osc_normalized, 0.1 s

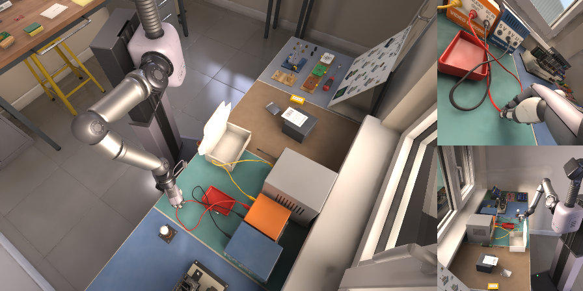R 212 -459 13, 11 6 -99, 50 -87 0, 0, tips 13 35 106, 15 42 105, 5 37 59, -9 34 53. Base. Camera 464 -732 1003, -14 49 -86, 98 21 -4

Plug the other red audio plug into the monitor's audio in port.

[-0.021, -0.041, 0.001, -0.024, 0.023, 0.097, 0.99, 0.000, 0.000, 0.000, 0.000, 0.000, 0.000, 0.000, 0.000, 0.000, 0.000, 0.006, -0.003, 0.000, 0.000, 0.000]
